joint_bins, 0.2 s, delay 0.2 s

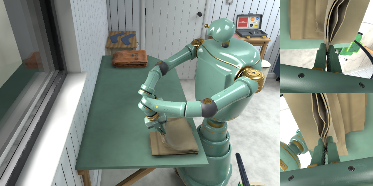R joints 79 -2 -74 54 134 -124 28, 467 44 163, -41 15 -90, 85 -29 -44, 7. L joints 87 15 -88 57 145 -137 -15, 512 155 161, -41 14 -90, -85 31 43, 5. Torso joints 353. Base. Camera 977 985 1039, -31 -78 -55, -93 37 0

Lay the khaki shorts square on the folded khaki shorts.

125 123 129 114 121 131 116 14 124 121 132 113 117 132 116 0 128 128 128 128
